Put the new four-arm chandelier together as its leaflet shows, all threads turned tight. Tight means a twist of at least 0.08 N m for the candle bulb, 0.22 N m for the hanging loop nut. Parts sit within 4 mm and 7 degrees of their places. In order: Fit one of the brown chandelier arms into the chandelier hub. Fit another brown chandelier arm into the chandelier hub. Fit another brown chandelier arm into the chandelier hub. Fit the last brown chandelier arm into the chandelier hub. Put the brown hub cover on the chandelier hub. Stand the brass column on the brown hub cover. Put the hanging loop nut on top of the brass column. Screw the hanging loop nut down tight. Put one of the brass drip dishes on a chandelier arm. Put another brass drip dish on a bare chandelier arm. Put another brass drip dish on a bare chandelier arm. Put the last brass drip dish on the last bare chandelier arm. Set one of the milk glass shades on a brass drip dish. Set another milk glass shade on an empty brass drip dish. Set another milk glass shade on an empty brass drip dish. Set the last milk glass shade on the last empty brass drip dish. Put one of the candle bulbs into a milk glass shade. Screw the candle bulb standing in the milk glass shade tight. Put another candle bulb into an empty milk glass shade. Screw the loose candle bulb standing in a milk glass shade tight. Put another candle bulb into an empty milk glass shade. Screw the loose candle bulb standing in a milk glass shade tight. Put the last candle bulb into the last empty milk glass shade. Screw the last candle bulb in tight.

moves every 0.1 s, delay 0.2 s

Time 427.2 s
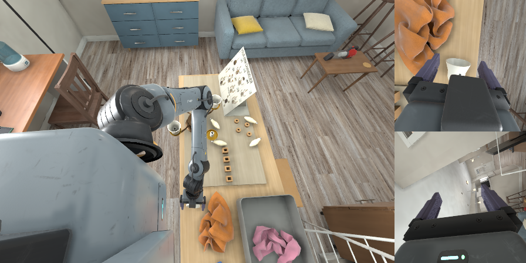C563 R618560142598482504516595526094e510512112 L496717244498589455400500505094e503621345 E585563

hold
L500500505
L501500510500499500500
L501500508
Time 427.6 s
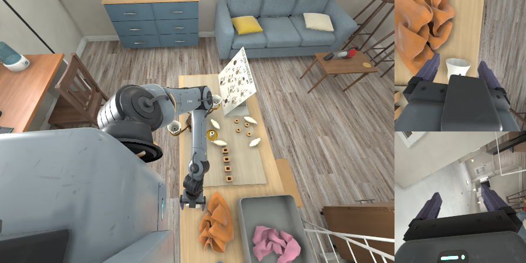C563 R618560142598482503516595526094e510512112 L496717244498589455400500505094e503621345 E585563

L500500502
hold
hold
L500513500
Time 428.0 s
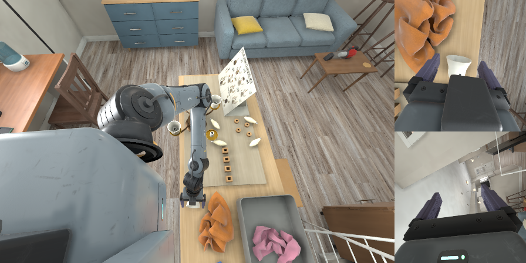C563 R618560142598482503516595526094e510512112 L496717246498589455400500504094e502620347 E585563

L500525500
L499529499
L500527500e500510489
L500522501e501508490
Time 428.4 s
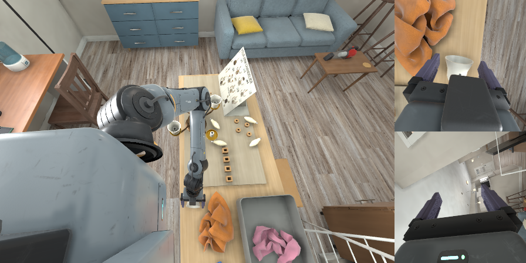C563 R618560142598482503516595526094e510512112 L496724246498589455400500504094e501622345 E585563

L501517501e500506493
L500509500
hold
hold
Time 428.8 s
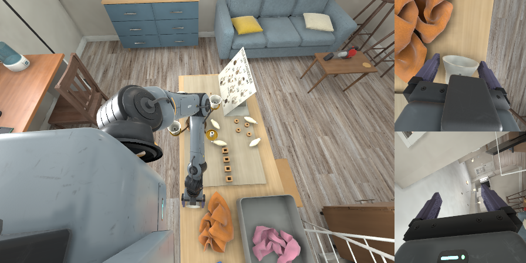C563 R618560142598482503516595526094e511512112 L496733247498589455400500504094e501626341 E585563

L500500501500500499495
hold
hold
hold
L500500500500500501495
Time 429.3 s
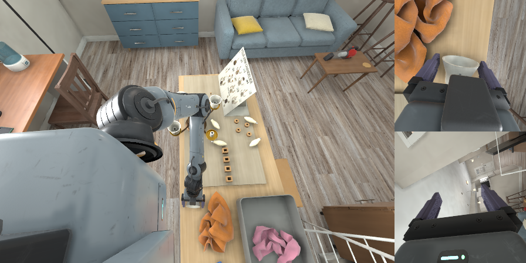C563 R618560142598482503516595526094e511512112 L496733247499589455400501504094e501627341 E585563

hold
L500500500500500500495
hold
L500500500500500500495
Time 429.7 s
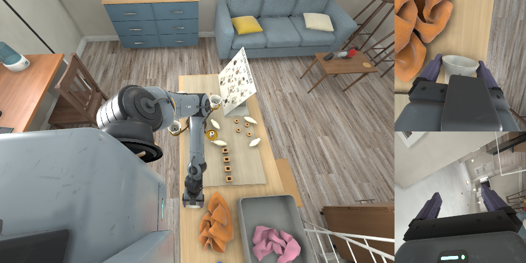C563 R618560142598482503516595526094e511512112 L496733247498589455400500504084e501627341 E585563

hold
L500498500
L500485500
L500469501500500499495
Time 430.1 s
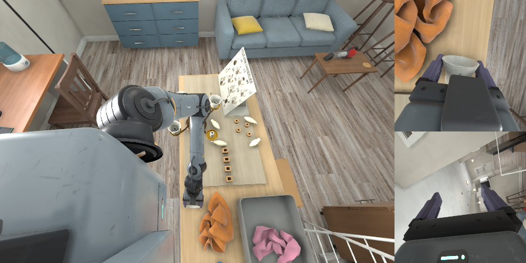C563 R618560142598482503516595526094e511512112 L496733247498589455400500504077e501627341 E585563

L503455507501498498500
L505450515501494497500e494474528
L510460527502487493495
L514474537502481489500
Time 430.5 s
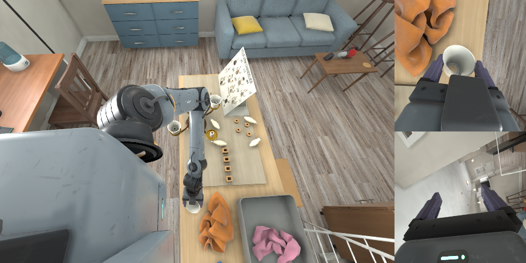C563 R618560142598482504516595526094e511512112 L496721248500590456400501503074e500621347 E585563

L510487531502483491495
L505496515501491495500
L503500502500498498495
hold
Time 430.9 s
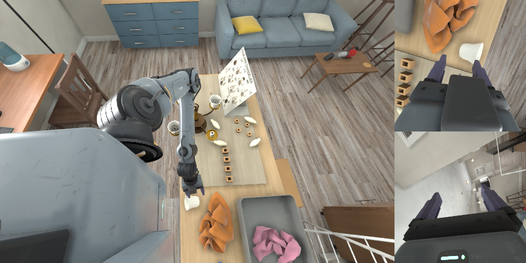C563 R618560143598482504516595526094e510512112 L501708261520590461403513481064e489611359 E585563

L500501500500500500495
hold
L500500500500500500495
hold
